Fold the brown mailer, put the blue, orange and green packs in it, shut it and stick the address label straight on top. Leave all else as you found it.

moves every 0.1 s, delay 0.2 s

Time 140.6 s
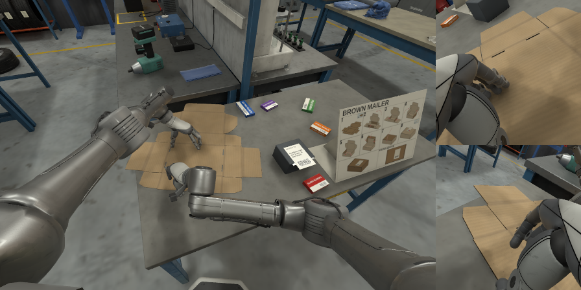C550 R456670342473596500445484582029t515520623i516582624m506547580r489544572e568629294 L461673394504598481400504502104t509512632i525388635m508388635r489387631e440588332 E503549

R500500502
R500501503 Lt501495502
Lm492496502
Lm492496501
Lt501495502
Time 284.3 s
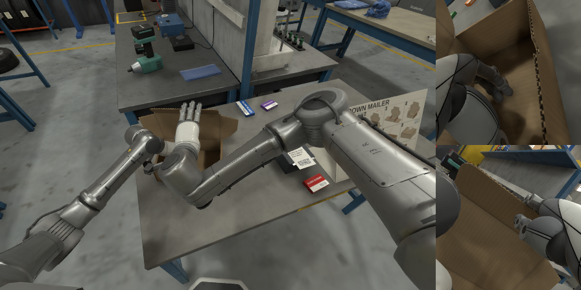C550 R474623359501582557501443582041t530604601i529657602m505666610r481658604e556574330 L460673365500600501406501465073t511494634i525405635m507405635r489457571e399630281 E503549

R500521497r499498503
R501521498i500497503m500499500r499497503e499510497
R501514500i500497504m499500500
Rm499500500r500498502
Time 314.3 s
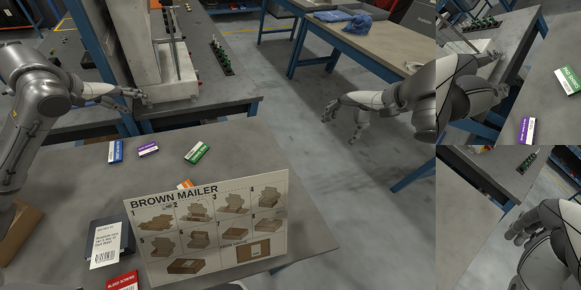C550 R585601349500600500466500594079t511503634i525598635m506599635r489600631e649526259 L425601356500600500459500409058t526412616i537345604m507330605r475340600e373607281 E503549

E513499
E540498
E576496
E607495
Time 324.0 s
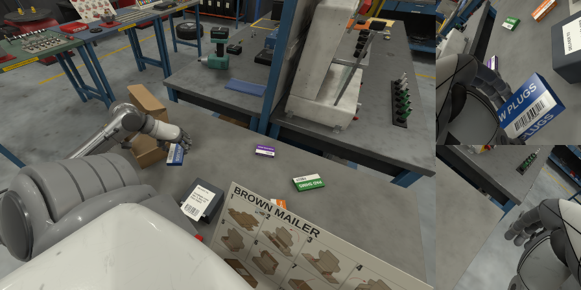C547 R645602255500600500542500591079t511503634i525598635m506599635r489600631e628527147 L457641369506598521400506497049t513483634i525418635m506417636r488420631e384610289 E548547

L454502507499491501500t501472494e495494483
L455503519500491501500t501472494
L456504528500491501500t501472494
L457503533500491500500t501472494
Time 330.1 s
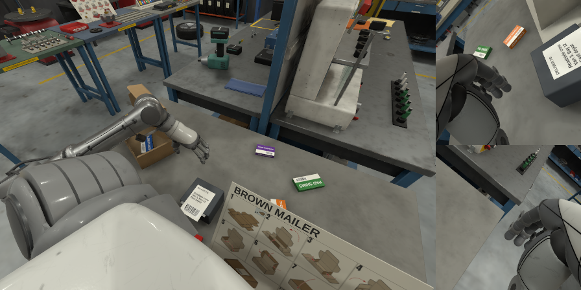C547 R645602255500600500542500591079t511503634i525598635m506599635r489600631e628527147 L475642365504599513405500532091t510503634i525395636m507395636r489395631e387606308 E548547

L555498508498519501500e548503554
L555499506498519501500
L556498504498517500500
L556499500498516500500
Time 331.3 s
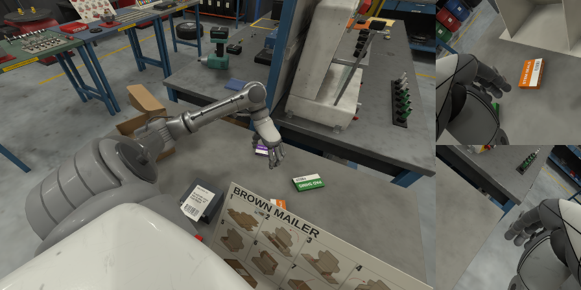C547 R645602255500600500542500591079t511503634i525598635m506599635r489600631e627527146 L543642365503600501446501584091t510503634i525395636m507395636r489395631e449609355 E548547

L555499490499512501500
L555499490500511500500
L555499490500511500500
L552502490500511500500
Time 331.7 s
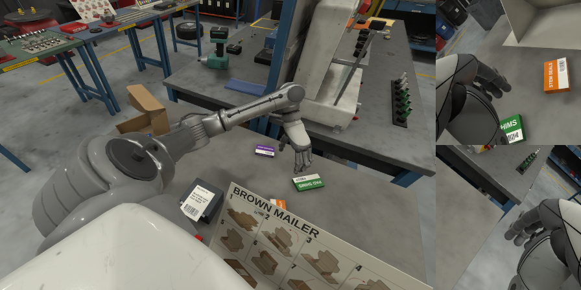C547 R645602255500600500542500591079t511503634i525598635m506599635r489600631e626527146 L566643362501600499461502592091t510503634i525395636m507395636r489395631e476607357 E548547

L548507491500510500500
L536519493500507500500
L521533496500504499500
L507535499
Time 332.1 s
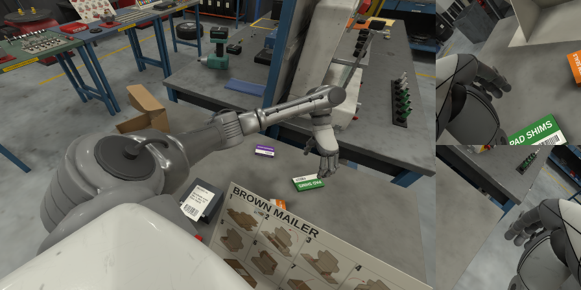C547 R645602255500600500542500591079t511503634i525598635m506599635r489600631e626527146 L587645358500600497475503597091t510503634i525395636m507395636r489395631e502601354 E548547

L499520500
hold
hold
hold
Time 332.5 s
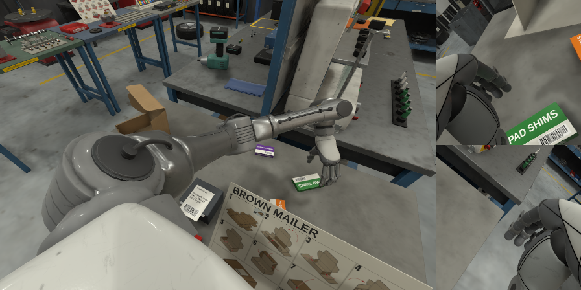C547 R644602255500600500542500591079t511503634i525598635m506599635r489600631e626527146 L591656357501600497478503597091t510503634i525395636m507395636r489395631e510601349 E548547

L499500500500500500500
L499502500t500499500r500501500
L498515500t501496500i500504500m500504500r500505500
L498528500t501492500i500508500m500507499r500508500
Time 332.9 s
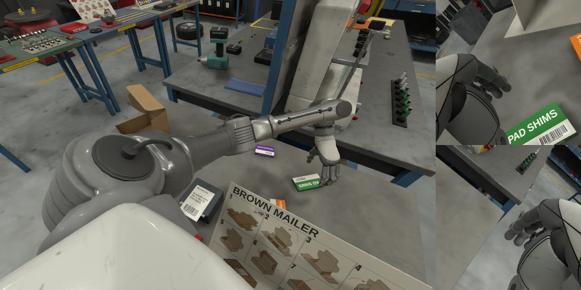C547 R645602255500600500542500591079t511503634i525598635m506599635r489600631e626527146 L591656358501600497478503597091t510503634i525395636m507395636r489395631e510601349 E548547

L498533500t502490500i500510500m500510499r500511500
L498529500t502490500i500510500m500511500r500511500
L498526499t502490500i500510500m500511500r500511500
L498522500t502490500i500511500m500511500r500511500
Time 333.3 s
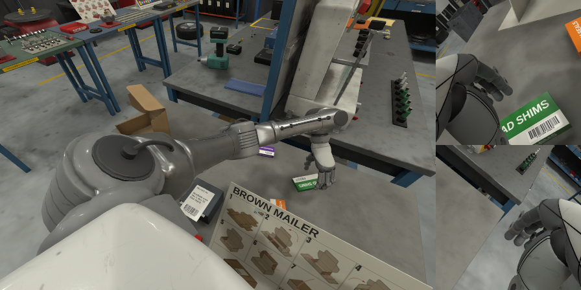C547 R645602255500600500542500591079t511503634i525598635m506599635r489600631e626527146 L591667358500600497478503597074t511494634i525404636m507404635r489405631e513602346 E548547

L499513499t502490500i500511500m500510500r500505500
Lt500498500i500504500m500505500r500505500
Lt500495500i500503500m500501500r500501500
Lt501481497i499509498m500503498r500503500
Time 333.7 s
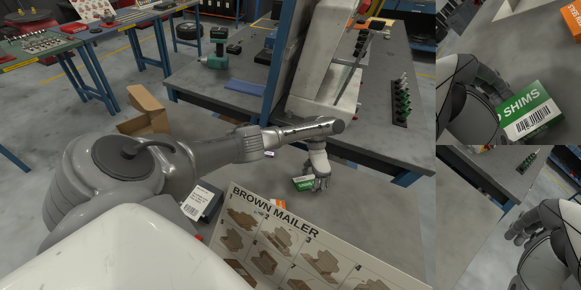C547 R645602255500600500542500591079t511503634i525598635m506599635r489600631e626527146 L591674358500600497478503597055t513486634i525415636m507415636r489415632e516603343 E548547

Lt503468494i499516497m500507498r500504499
Lt503465492i498518496m499509498r500505499
Lt503464491i498520496m499511498
Lt503464491
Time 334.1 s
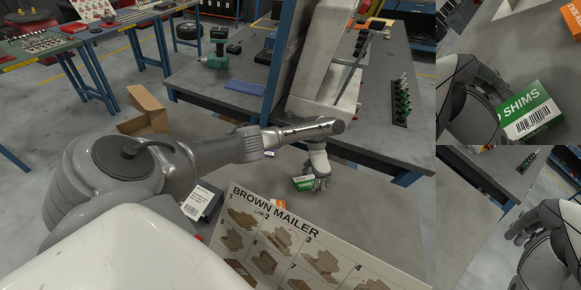C547 R645602255500600500542500591079t511503634i525598635m506599635r489600631e626527146 L591674358501600498478502597052t513485634i525416635m507416635r489416631e516603343 E548547

Lt503464491i499520496m500511498
Lt503465491
Lt503466492i499519496m500510498
Lt502469493i499518497
L497498499t502471494i499516497m500509498
L497486499t502472494m500508498r500504500
L498471499t502473495i499515498
L498455500t501474495
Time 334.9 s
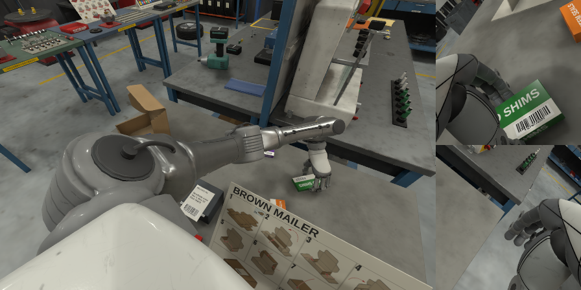C547 R645602255500600500542500591079t511503634i525598635m506599635r489600631e626527146 L591674358500600498478502597052t513485634i525416635m507416635r489416631e515604344 E548547

L497447499t501474495r500504499
L493447500500499500500t501474495
L487453502499497500500t501474495i499514497
L475465504499494500500t501473495
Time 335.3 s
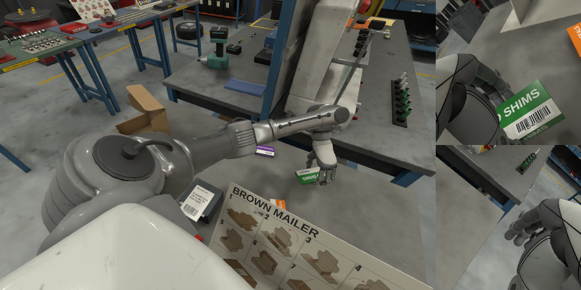C547 R645602255500600500542500591079t511503634i525598635m506599635r489600631e626527146 L591659358501600498478502597052t513485634i525416636m507416635r489416632e510602348 E548547

L463477506499491500500t502472494i499515497e459506517
L452488508499489500500t502471494i499516497
L445495509499487501500t502470493m500509498
L441498510499486501500t502469493i498517497
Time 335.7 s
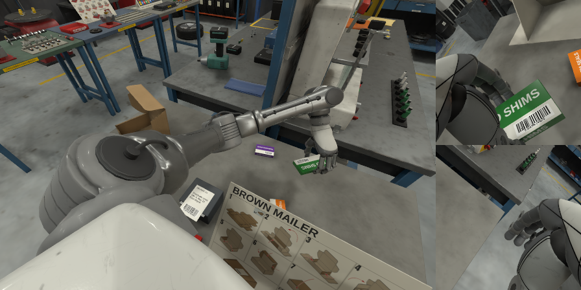C547 R644602255500600500542500591079t511503634i525598635m506599635r489600631e626527146 L582644359501600498470502595052t513485634i525416635m507416635r489416631e497603354 E548547

L441499510499485500500t502469493
L441499510499485500500t502470493
L442499509499486500500t502470493i499517497
L442499509499486500500t502470494
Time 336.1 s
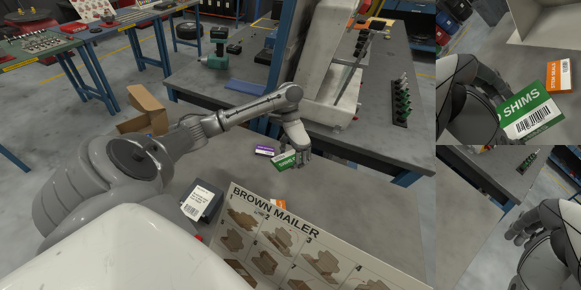C547 R645602255500600500542500591079t511503634i525598635m506599635r489600631e626527146 L560642363502600499453502588052t513485634i525416635m507416635r489416631e471608357 E548547

L442499509499486501500t502470494
L443499509499486501500t502471494i499516497
L443499509499486501500t501471494e445497484
L444499507500485500500t501472494
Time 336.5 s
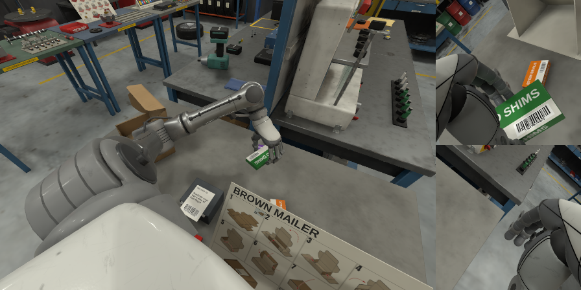C547 R645602255500600500542500591079t511503634i525598635m506599635r489600631e627527146 L537642366502600498436503576052t513485634i525416635m507416635r489416631e445610354 E548547

L446499504500484500500t501472495i499515498
L448499501500484501500t501472495m499508499
L449499499499483501500t501472495
L451499496499482501500t501473495
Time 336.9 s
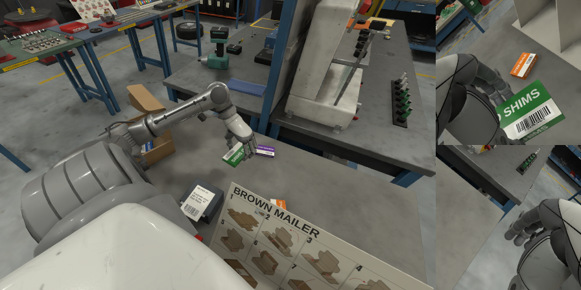C547 R645602255500600500542500591079t511503634i525598635m506599635r489600631e627527146 L515641369503600499421503561052t513485634i525416635m507416635r489416631e421608345 E548547

L452500494500482500500t501473495e458498462
L453500493500481500500t501474495e461500458
L453500492500481501500t501473495m500508498e464500456
L454500492500481501500t501473494
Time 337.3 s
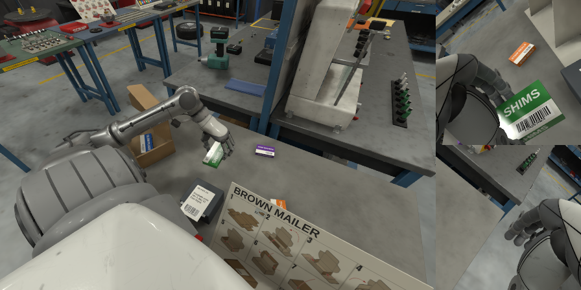C547 R645602255500600500542500591079t511503634i525598635m506599635r489600631e627527146 L495641368503600499408503539052t513485634i525416636m506416635r489416631e402605331 E548547

L454500492500481501500t501472494
L454500492500480501500t501472494
L454500492500480501500t501471494i498516497m500509498
L454500492500481500500t501470494
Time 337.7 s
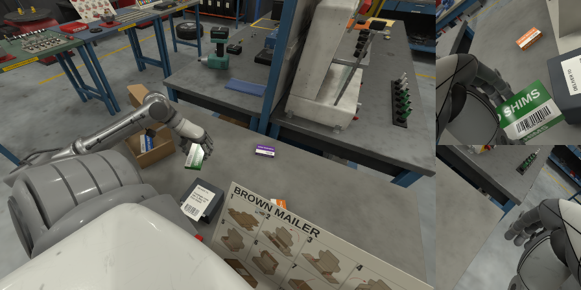C547 R645602255500600500542500591079t511503634i525598635m506599635r489600631e627527146 L476641365503600500401503512052t513485634i525416636m507416635r489416631e388605312 E548547

L454500493500481500500t501470494
L454500497500481500500t501470494
L454501502500482501500t501471494
L454502510500483501500t501471494e497499474
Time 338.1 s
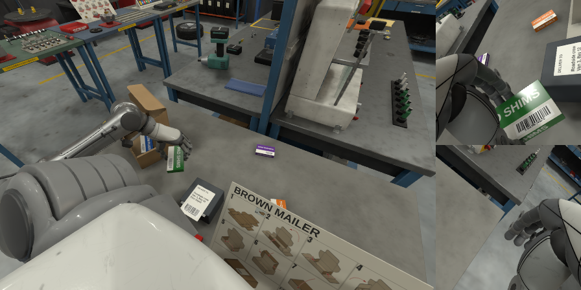C547 R645602255500600500542500591079t511503634i525598635m506599635r489600631e628527147 L457641362504600501401504484052t513485634i525416636m507416635r489416631e380604291 E548547

L455502517500483501500t501471494e499500483
L454503525500484500500t501471494e500500494
L455503530500485500500t501471494e499499503
L457503534500486501500t501471494e500500510
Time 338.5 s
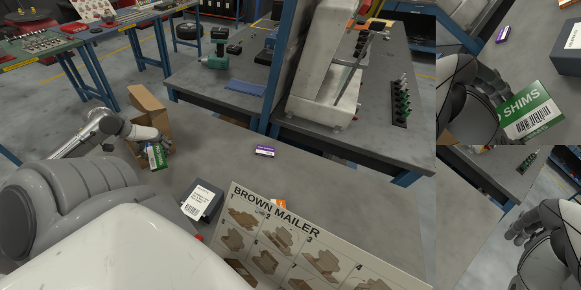C547 R645602255500600500542500591079t511503634i525598635m506599635r489600631e628527147 L436643367503600501410503457052t513485634i525416636m507416635r489416631e378603279 E548547

L460504536500487501500t501471494
L467504538500490501500t501471494
L475505538501494501500t501471494
L482505540501497501500t501471494
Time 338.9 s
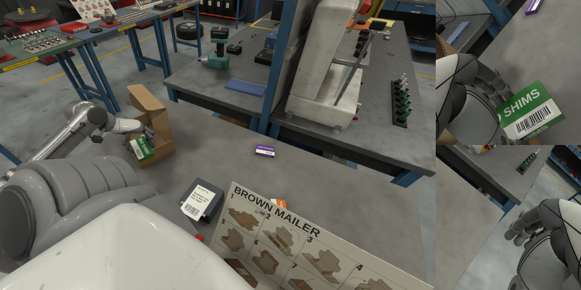C547 R646602255500600500542500591079t511503634i525598635m506599635r489600631e628527147 L421644379503600501418503442052t513485634i525416636m507416635r489416631e378603282 E548547

L487506540t501471494
L489506541t501471494
L490505538t501471494
L494502524t501471494
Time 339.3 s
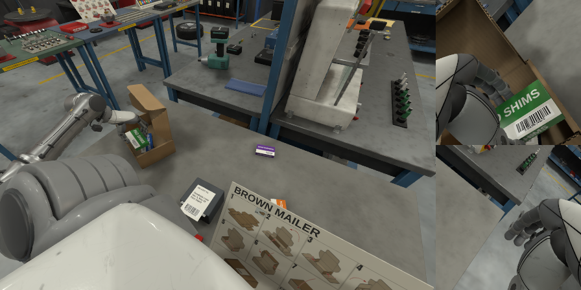C547 R646602255500600500542500591079t511503634i525598635m506599635r489600631e628527147 L412647397503600501422503437052t513485634i525416636m507416635r489416631e381602299 E548547

L498499509t501471494
Lt501471494
Lt501471494
Lt501471494
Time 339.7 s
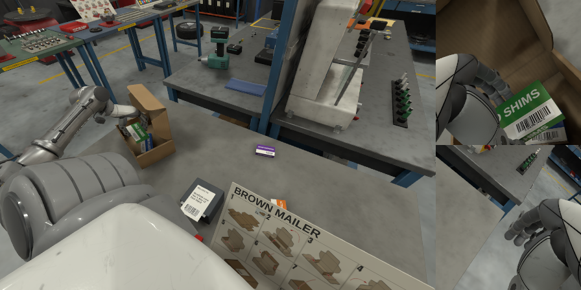C547 R645602255500600500542500591079t511503634i525598635m506599635r489600631e628527146 L409648405503600501422503437052t513485634i525416636m507416635r489416631e383601304 E548547

Lt501471494
L501500500t501471494
Lt501471494
L501499499t501471494
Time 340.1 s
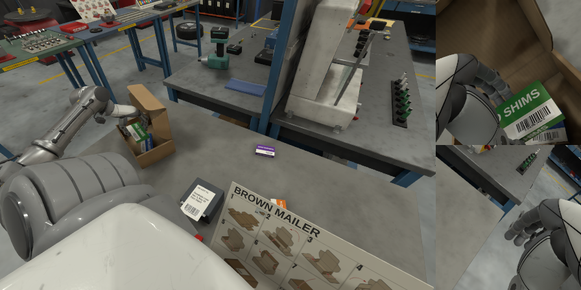C547 R645602255500600500542500591079t511503634i525598635m506599635r489600631e628527147 L409648405502600502422503437052t513485634i525416636m507416635r489416631e383601304 E548547

Lt501471494
Lt501471494
Lt501471494
L503502505t501471494
L507508515t501471494
L509518518t501471494
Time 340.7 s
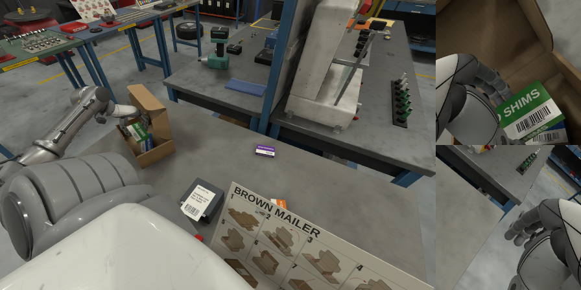C547 R645602255500600500542500591079t511503634i525598635m506599635r489600631e628527147 L410648406502600502422503438052t513485634i525416636m507416635r489416631e383601305 E548547

L505528511t500471494
L501534503t500471494m499509498
L499534498t500471494
L499527497t500471494
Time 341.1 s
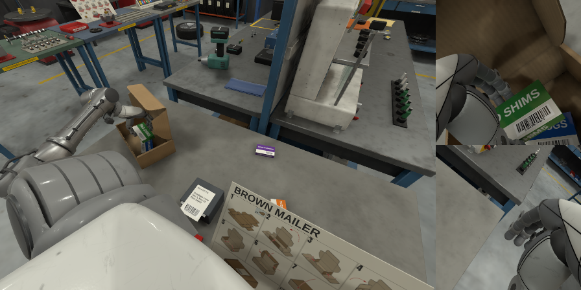C547 R645602255500600500542500591079t511503634i525598635m506599635r489600631e628527146 L412656411502600501422503438052t513485634i525416636m507416635r489416631e387604310 E548547

L499518498t500471494i499516497
L500510499t500471494
Lt500471494
Lt500471494
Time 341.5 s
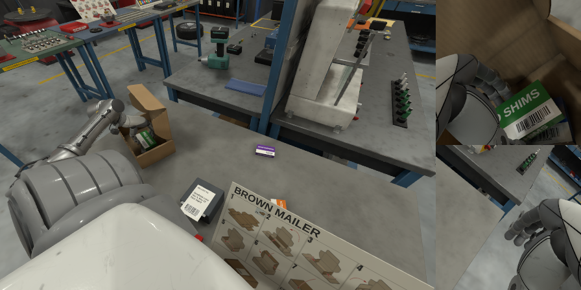C547 R645601255500600500542500591079t511503634i525598635m506599635r489600631e628527146 L412668411502600501422503438052t513485634i524416636m506416635r489416631e391609311 E548547

Lt500471494
Lt500470494
Lt500485498i500508499m500504499r500502500
Lt500501500i500501500m500501500r500501500
L499498499i500499500m500499500r500499500
L499497499r500499500
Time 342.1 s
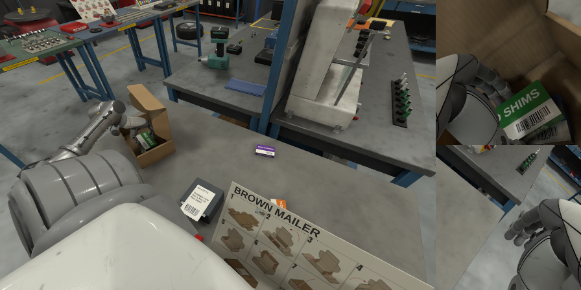C547 R645602255500600500542500591079t511503634i525598635m506599635r489600631e628527147 L412669411502600502422503438053t513485634i525416636m506416635r489416631e391609311 E548547

L499488498t500499500i500499500m500499500r500498500
L499473498t500500499i500499500m500498500r500498500
L497460493t499504500i500495500m500495500r500495500
L495457486t499506500i500492500m500492500r500492500
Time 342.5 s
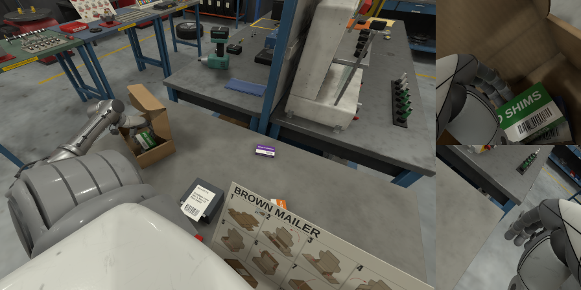C547 R645601255500600500542500591079t511503634i525598635m506599635r489600631e628527146 L412666411502600502422503437056t512487634i525415636m506415635r489414631e390609310 E548547

L494460476t499508500i500489500m500490500r500490500
L496466466t499509500i500489500m500489500r500489500
L503476457t498510500i500489500m500489500r500489500
L512486451t498510500i500489500m500489500r500489500
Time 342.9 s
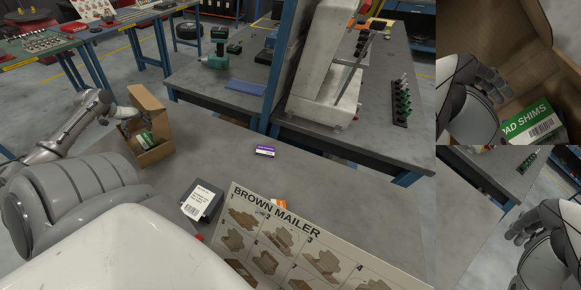C547 R645602255500600500542500591079t511503634i525598635m506599635r489600631e628527146 L410650405502600502422503437072t511493634i525405636m506405635r489405631e384602305 E548547

L521493450499501499500t498510500i500490500m500490500r500490500
L527496452499503499500t499506500
L533497456498504499500
L538497460497506499500
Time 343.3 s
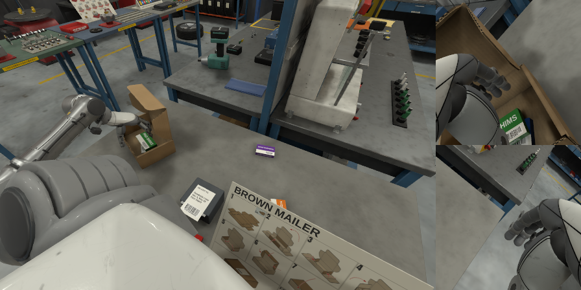C547 R645602255500600500542500591079t511503634i525598635m506599635r489600631e628527147 L416644386502600502422503438100t509507634i525391636m506392636r489391632e378602288 E548547

L542496464497507498500e503506487
L544497466497508498500
L545496470497508498500
L547497476497509499500
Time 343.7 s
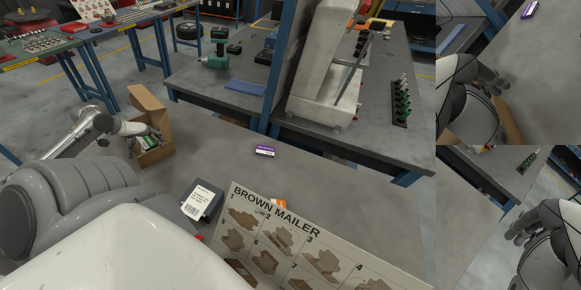C547 R646602255500600500542500591079t511503634i525598635m506599635r489600631e628527147 L432643371503600500417502444102t509508634i525390636m506390636r489390632e378603279 E548547

L549498485496509499500
L551499493496510498500
L553499501496511498500e515511542
L554499506497512498500
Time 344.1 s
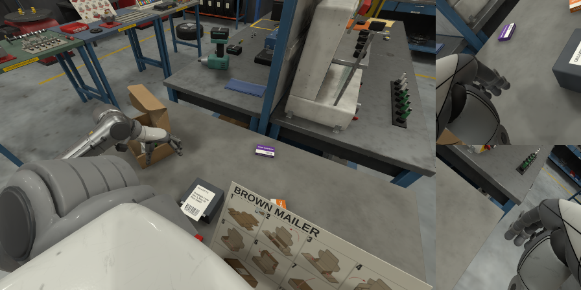C547 R646602255500600500542500591079t511503634i525598635m506599635r489600631e628527147 L451642363503600495411500455102t509508634i525390636m506390636r489390631e380605282 E548547

L554499508497512498500
L554498508497512498500
L554498508496511498500
L555499509496511498500e535509551
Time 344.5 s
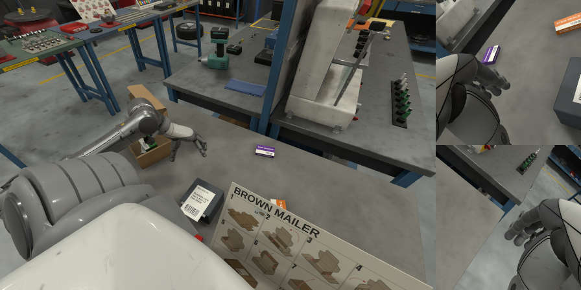C547 R645602255500600500542500591079t511503634i525598635m506599635r489600631e628527147 L473642365503599490404500470102t509508634i525390636m506390636r489390631e386609301 E548547

L555499508497511498500e539509547
L554499505497512498500e541508543
L552498499497511498500e540507536
L550499492497511498500e539509529
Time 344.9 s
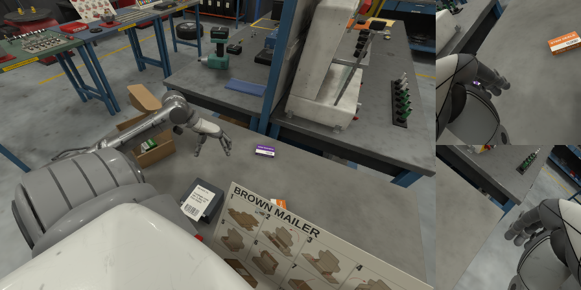C547 R645602255500600500542500591079t511503634i525598635m506599635r489600631e627527146 L496642368502599484401500486102t509508634i525390636m506390636r489390631e399612322 E548547

L547499483497510498500e537510522
L545500476497510498500e535512516
L542500469498509498500e534513512
L541500464498509498500e533514508
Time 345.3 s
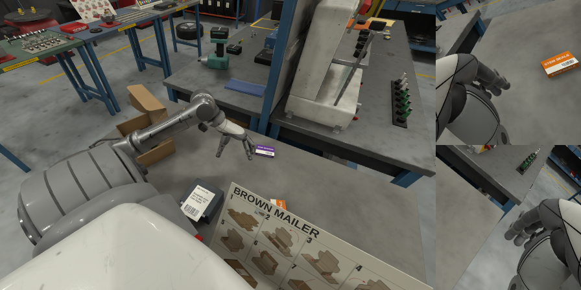C547 R645602255500600500542500591079t511503634i525598635m506599635r489600631e627527146 L516642364501598479400501501102t509508634i525390636m506390636r489390631e415615335 E548547

L540500461497509498500e534514506
L539500460497509498500e537514504
L539500460497509498500e538514503
L539500460497509499500e540514502
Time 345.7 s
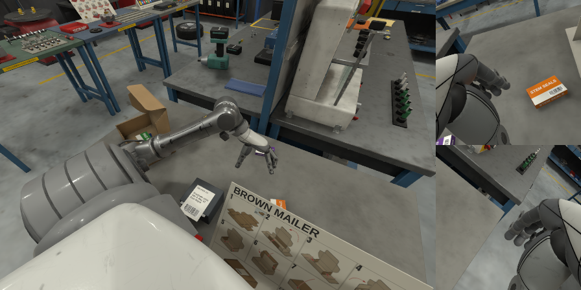C547 R645602255500600500542500591079t511503634i525598635m506599635r489600631e627527146 L533642350499597475401503515102t509508634i525390636m506390636r489390631e428620339 E548547

L537503462497509499500
L534507466497508499500
L526518473498506498500
L515533484
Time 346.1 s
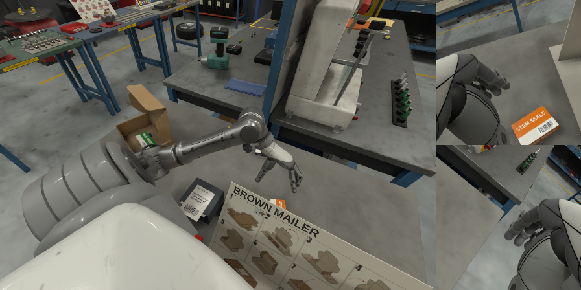C547 R645602255500600500542500591079t511503634i525598635m506599635r489600631e627527146 L548644334497596472404505527102t509508634i525390636m506390636r489390631e444625340 E548547

L505534493500501499500
L500519498
L498505500
hold
